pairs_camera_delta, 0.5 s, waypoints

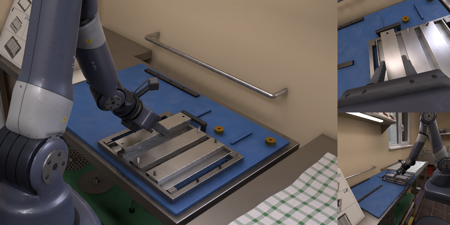R -32 39 1159, 48 39 79, 68 40 -61, 44. Base. Camera 694, 5 -86 -51

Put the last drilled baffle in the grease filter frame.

position x=+0 y=+6 z=+1 grip=-12
